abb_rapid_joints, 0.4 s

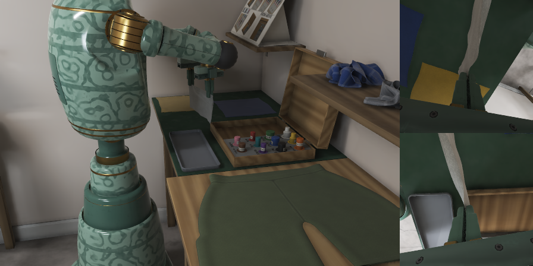R joints 78 5 -88 88 108 -112 28, 422 35 159, 2 -4 -100, 100 2 2, 2. L joints 62 51 -68 112 109 -113 4, 417 239 159, -2 -3 -100, -100 -1 2, 2. Torso joints 386. Base. Camera -202 -1395 630, 35 86 -38, 93 -38 -1
T_ROB_R: MoveAbsJ [77.9,4.8,-87.8,87.7,108.1,-112.4,28.4], vmax, fine, tool0;
T_ROB_R: g_MoveTo 2.3;
T_ROB_L: MoveAbsJ [62.3,51.5,-67.7,112.3,109.5,-113.5,4.3], vmax, fine, tool0;
T_ROB_L: g_MoveTo 2.2;
Set_torso [385.7];
Set_base [0.0,0.0,0.0];

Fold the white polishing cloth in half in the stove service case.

T_ROB_R: MoveAbsJ [77.2,6.5,-84.8,82.1,105.4,-114.0,7.4], vmax, fine, tool0;
T_ROB_R: g_MoveTo 0.3;
T_ROB_L: MoveAbsJ [63.8,48.5,-69.8,112.8,108.9,-111.1,20.7], vmax, fine, tool0;
T_ROB_L: g_MoveTo 0.4;
